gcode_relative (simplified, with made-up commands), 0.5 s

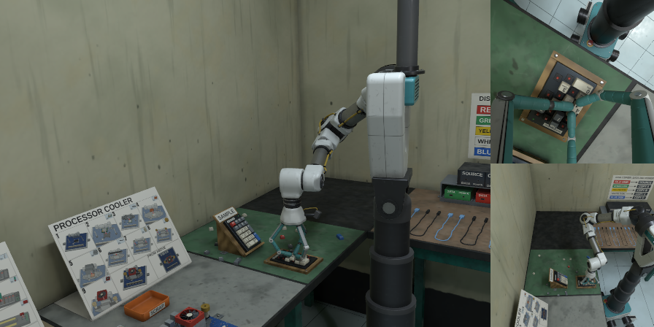R 328 -91 12, 0 0 -100, 19 98 -1, 10, tips 0 -4 166, 13 6 168, -13 6 167. Base. Camera -156 1266 724, 42 -88 -24, -91 -42 -6

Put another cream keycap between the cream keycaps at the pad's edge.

G91 G1 X0.1 Y-0.8 Z-5.1 A0.0 B0.0 C0.0 S0.0
